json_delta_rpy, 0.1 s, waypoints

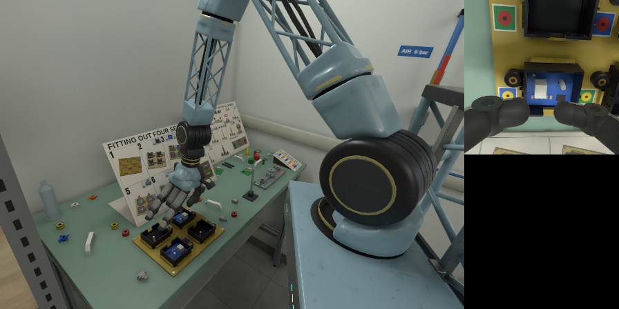R 484 -246 59, 10 4 -99, 43 90 8, 22, tips 0 -23 158, 30 122 159, 0 22 160, -30 123 158. Base. Camera 250 362 584, 12 -89 -43, -98 -17 8

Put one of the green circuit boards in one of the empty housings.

{"arm": {"position": {"x": -13.7, "y": -30.3, "z": 26.0}, "rotation": {"roll": 0.1, "pitch": 0.2, "yaw": 0.0}, "grip": 0.15, "thumb": {"thumb_x": 0.0, "thumb_y": -0.5, "thumb_z": -0.1}, "index": {"index_x": 0.0, "index_y": 3.0, "index_z": -2.8}, "middle": {"middle_x": 0.0, "middle_y": 0.5, "middle_z": 0.0}, "ring": {"ring_x": 0.0, "ring_y": 1.0, "ring_z": -1.1}}, "base": {"forward": -0.1, "left": 0.0, "turn_left": 0.0}}
